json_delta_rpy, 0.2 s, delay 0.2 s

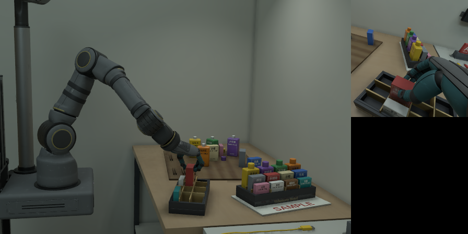R 476 -140 102, 19 47 -86, 94 -35 1, 20, tips 12 23 104, 18 55 105, 4 56 105. Base. Camera 170 -1405 470, 19 97 -16, 98 -19 2

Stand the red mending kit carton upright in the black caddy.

{"arm": {"position": {"x": 0.2, "y": 0.3, "z": -9.0}, "grip": 0.06}}
